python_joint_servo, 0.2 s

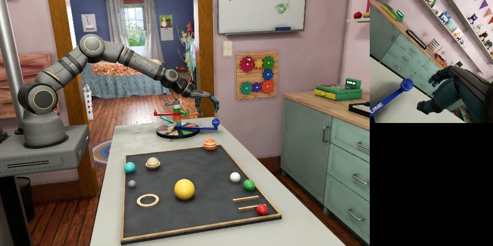R joints -36 49 -33 80 -11 8 46, 681 110 111, 29 -2 -96, 94 -18 29, 48, tips 13 9 104, 17 69 106, 3 70 105. Torso joints 558. Base. Camera 403 -1028 421, 14 95 -29, 99 -17 -5
arm.servo_j([-0.629, 0.860, -0.576, 1.390, -0.198, 0.142, 0.807])
arm.gripper.move(0.048)
arm.move_thumb(0.013, 0.009, 0.104)
arm.move_index(0.017, 0.069, 0.106)
arm.move_middle(0.003, 0.070, 0.105)
torso.move(0.558)
base.move(0.000, 0.000, 0.000)

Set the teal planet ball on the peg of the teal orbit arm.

arm.servo_j([-0.272, 0.544, -0.246, 1.825, -0.453, -0.151, 0.656])
arm.move_thumb(0.012, 0.009, 0.105)
arm.move_index(0.017, 0.070, 0.106)
